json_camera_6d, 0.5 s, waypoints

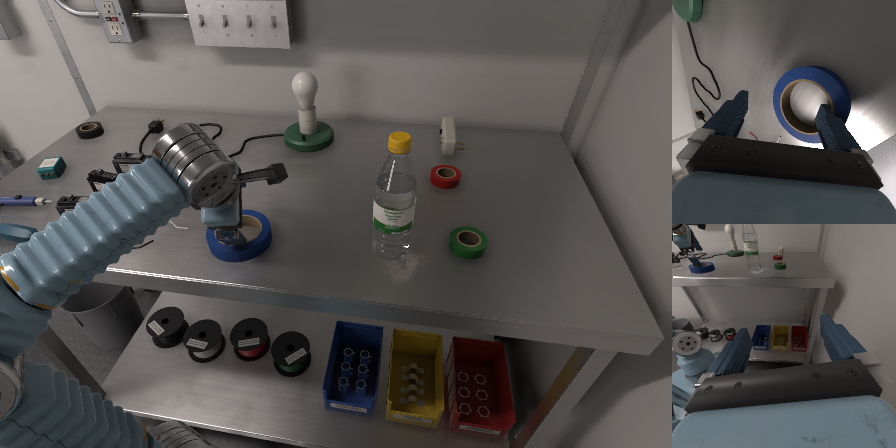R 172 362 202, 12 -48 87, 98 -9 -19, 94. L -172 -21 685, -2 23 97, 7 97 -22, 93. Camera 1382, -3 -76 -65
{"right": {"position": [0.172, 0.362, 0.202], "rotation": [-0.171, -0.873, -0.456, 0.977, -0.092, -0.191], "gripper": 0.094}, "left": {"position": [-0.172, -0.021, 0.685], "rotation": [0.997, -0.064, 0.034, 0.070, 0.972, -0.224], "gripper": 0.093}}

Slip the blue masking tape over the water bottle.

{"right": {"position": [0.172, 0.362, 0.202], "rotation": [-0.172, -0.873, -0.456, 0.977, -0.092, -0.191], "gripper": 0.094}, "left": {"position": [-0.143, 0.025, 0.632], "rotation": [0.991, -0.108, 0.081, 0.124, 0.966, -0.227], "gripper": 0.094}}
